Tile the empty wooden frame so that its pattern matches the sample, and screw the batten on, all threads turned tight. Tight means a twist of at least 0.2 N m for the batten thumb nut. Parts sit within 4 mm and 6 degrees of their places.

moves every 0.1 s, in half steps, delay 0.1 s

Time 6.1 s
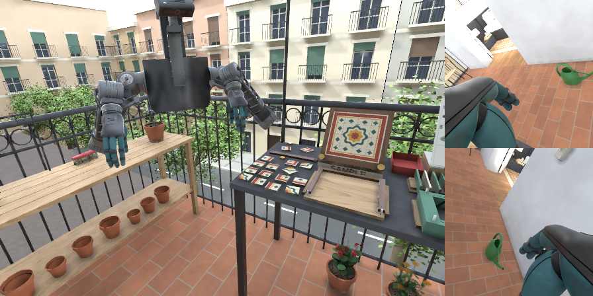C522 R412571419500600500520500402096t515488623i521606624m504606625r487607622e361582493 L511564465499600500480500598096t515512623i523394624m506394625r490460566e557577534

B524523430
B520522436
B517521444
B514518452
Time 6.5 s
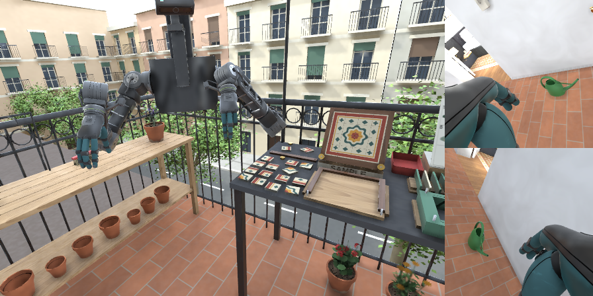C522 R395571420500600500502500400096t515488623i521606624m504606625r487607622e359582502 L501564448499600500498500600096t515512623i523394624m506394625r490460566e560577506

B510515461
B507511470
B505507479
B503504489
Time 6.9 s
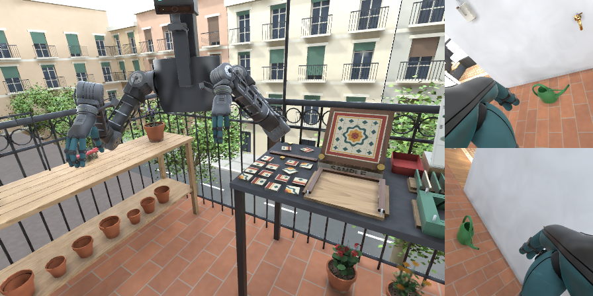C522 R387571423500600500492500400096t515488623i521606624m504606625r487607622e359582508 L495564440499600500508500600096t515512623i523394624m506394625r490460566e559577493

hold
hold
hold
hold
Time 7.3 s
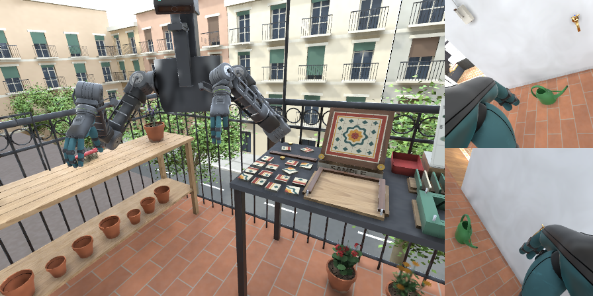C522 R387571423500600500492500400096t515488623i521606624m504606625r487607622e359582508 L495564440499600500508500600096t515512623i523394624m506394625r490460566e559577492

hold
hold
hold
R500490500e500492500 L500490500e500492500
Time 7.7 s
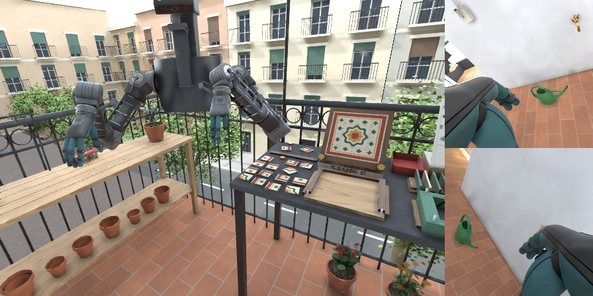C522 R387571423500600500492500400096t515488623i521606624m504606625r487607622e359582508 L495564440499600500508500600096t515512623i523394624m506394625r490460566e559577492

R500476500e500476500 L500476500e500476500
R500462500e500462500 L500462500e500462500
R500450500e499454497 L500450500e497454496
R500444500e501450494 L500444500e496450491
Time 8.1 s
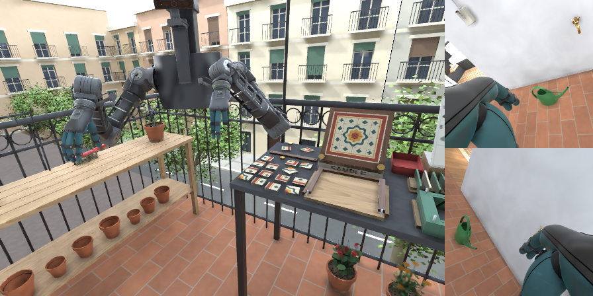C522 R387562423500600500492500400096t515488623i521606624m504606625r487607622e359575508 L495555440499600500508500600096t515512623i523394624m506394625r490460566e559570492

R500448500e500452496 L498448499e498452495
R501456498e500456500 L500458500e500456500
R500458500e500458500 L500458500e500458500
R500460500e500458500 L500458500e500458500
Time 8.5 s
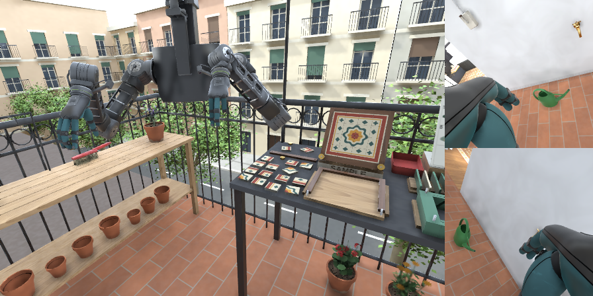C522 R387554423500600500492500400096t515488623i521606624m504606625r487607622e359566507 L495547440499600500508500600096t515512623i523394624m506394625r490460566e559561491

R500458500e500458500 L501458498e500458500
R500460500e499460502 L500460500e501460503
R500458500e500458500 L500460500e499458502
R500464500e500460504 L500464500e502460505
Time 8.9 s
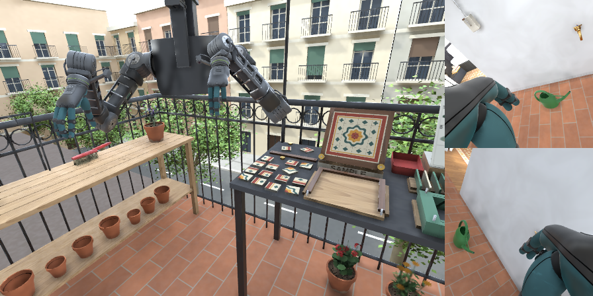C522 R387545423500600500492500400096t515488623i521606624m504606625r487607622e359557507 L495538440499600500508500600096t515512623i523394624m506394625r490460566e558552491

R500476500e500468509 L500474500e504466509
hold
hold
hold
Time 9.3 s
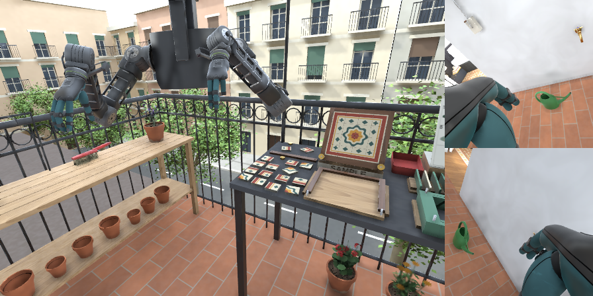C522 R387542423500600500492500400096t515488623i521606624m504606625r487607622e359553508 L495535440499600500508500600096t515512623i523394624m506394625r490460566e559548492

hold
hold
R500498500 L514518508500512500500t500492501i500511501m500508500e536496526
L532538517500526500500t500488501i500515501m500512500e567500561
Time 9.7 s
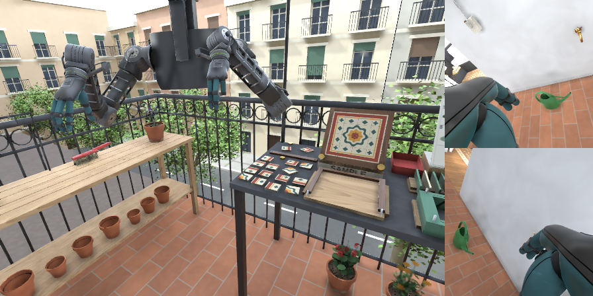C522 R387542423500600500492500400096t515488623i521606624m504606625r487607622e359553508 L496536440499600500511500599096t515510624i523398625m506396625r490460566e561548494

L553560528501542498500t500486501i500513500m500512500e590502603
L561574535501554498500t500488500i501509500m500512500e593498632
L566580538500560500500t500495500m500505500e588486645
L566580538500558500500t500495500i500503500m500505500e568482639
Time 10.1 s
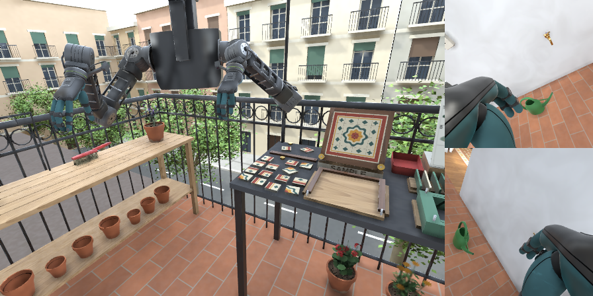C522 R387542423500600500492500400096t515488623i521606624m504606625r487607622e359553508 L508550447500600500545500590067t515495624i524413625m506411625r490460566e580547518

L568580539500560500500t500496500i500502500m500502500e538492627
L571588541500564500500t500498500i500501500m500502500e519496617
L577594544500568500500t500495500i500503500m500503500e509494601
L581596544501568498500t499500500i500499500m500502500e508488577
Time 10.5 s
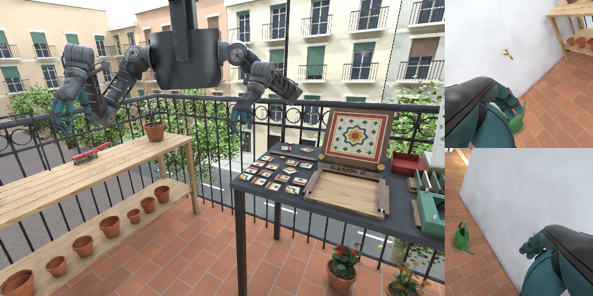C522 R387542423500600500492500400096t515488623i521606624m504606625r487607622e359553508 L523568455499600500579500561061t515491624i524416625m506414625r490460566e585545543

L582596542501568498500t500501500i500499500e506486551
L579596543500570500500e508486532
L579594543500570500500e509486514
L581594544500570500500
